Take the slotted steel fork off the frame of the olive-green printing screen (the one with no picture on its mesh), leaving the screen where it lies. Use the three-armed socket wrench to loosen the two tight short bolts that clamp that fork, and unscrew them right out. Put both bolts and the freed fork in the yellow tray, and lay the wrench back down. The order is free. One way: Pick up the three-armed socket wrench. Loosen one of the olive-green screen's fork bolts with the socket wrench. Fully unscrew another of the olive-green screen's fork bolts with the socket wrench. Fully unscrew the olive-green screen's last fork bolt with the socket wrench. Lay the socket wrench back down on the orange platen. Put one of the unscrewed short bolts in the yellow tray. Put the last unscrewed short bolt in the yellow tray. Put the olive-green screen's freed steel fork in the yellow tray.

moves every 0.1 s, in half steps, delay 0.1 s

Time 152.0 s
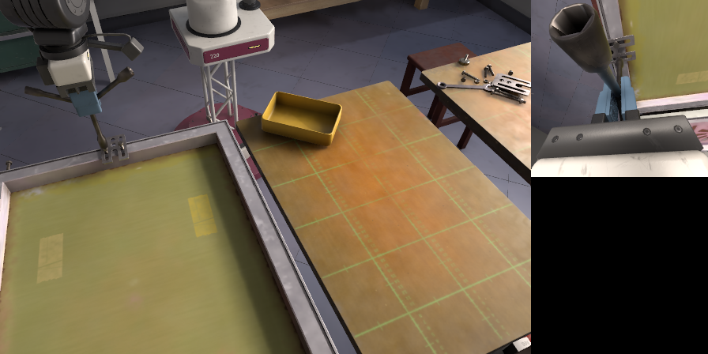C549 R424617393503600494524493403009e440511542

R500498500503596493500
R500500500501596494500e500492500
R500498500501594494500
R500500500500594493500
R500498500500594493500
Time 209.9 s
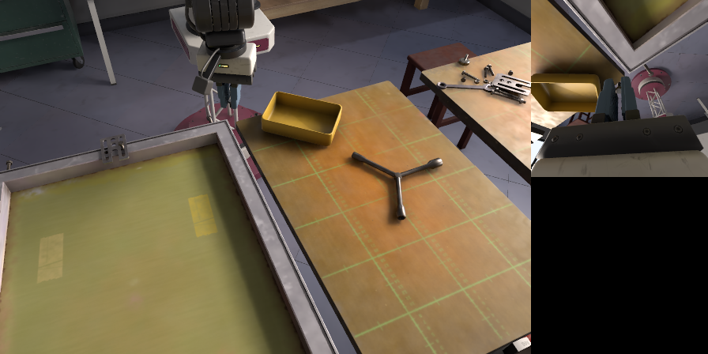C549 R486627412500600498402501518009e464506550

R576500524502518499500
R560500517502514499500
R546500514500510500500
R534502510500508500500
R519500505
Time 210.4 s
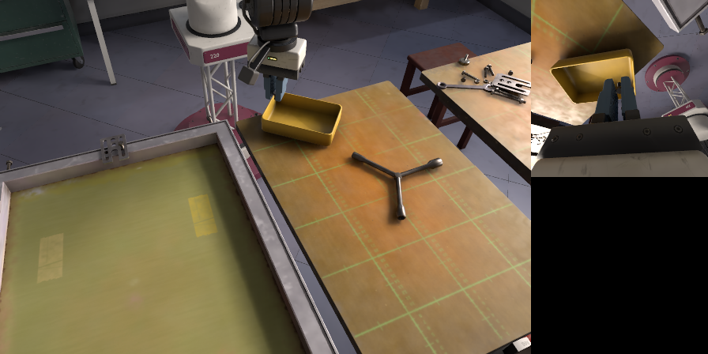C549 R506628418500600500406500533009e471506553

hold
hold
hold
R499530503
R500558504
R500564504
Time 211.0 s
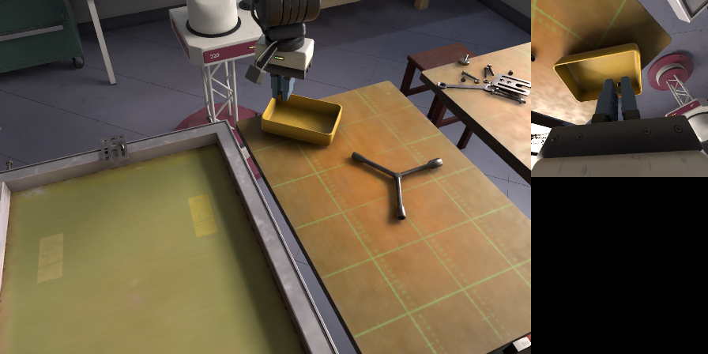C549 R508630418500600499406500535009e472506552

R500546500
R498538501
R498530501
R500522500
R500516500
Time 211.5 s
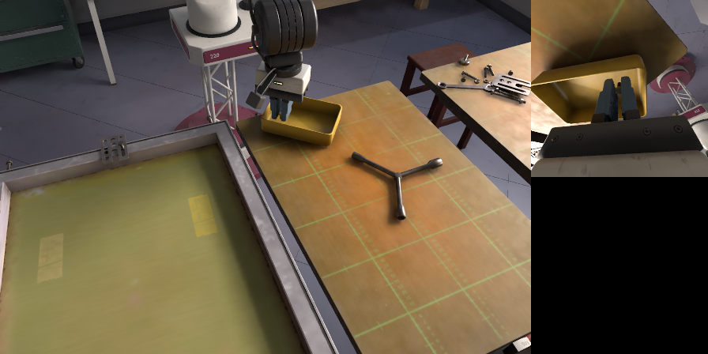C549 R508643419500600500406500535009e474510548

R500512500
R500508500500500500508
hold
hold
hold
